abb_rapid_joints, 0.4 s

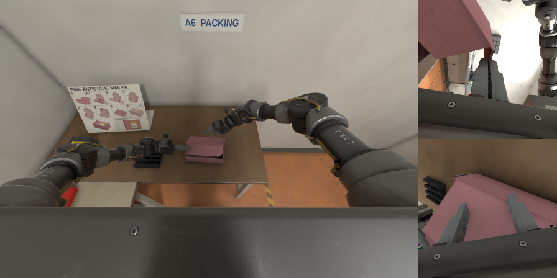R joints 71 11 -119 58 -18 21 -49, 600 -11 922, 5 64 -77, 32 -74 -59, 56. L joints 46 32 -105 59 22 65 -38, 474 117 961, -7 -100 0, -9 1 100, 2. Torso joints 937. Base. Head 0 58. Camera 120 2 1618, 53 0 -85, 0 -100 0
T_ROB_R: MoveAbsJ [70.9,11.0,-118.5,57.8,-18.4,20.7,-49.5], vmax, fine, tool0;
T_ROB_R: g_MoveTo 55.8;
T_ROB_L: MoveAbsJ [46.2,32.0,-104.7,59.2,21.5,64.6,-37.7], vmax, fine, tool0;
T_ROB_L: g_MoveTo 2.0;
Set_torso [936.9];
Set_base [0.0,0.0,0.0];
Set_head [0.1,57.9];

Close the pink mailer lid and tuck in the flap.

T_ROB_R: MoveAbsJ [66.6,5.5,-119.1,48.6,-17.2,23.1,-50.4], vmax, fine, tool0;
T_ROB_L: MoveAbsJ [46.1,32.0,-104.6,59.1,21.6,64.8,-37.7], vmax, fine, tool0;
T_ROB_L: g_MoveTo 2.9;
Set_base [-0.1,0.0,0.0];
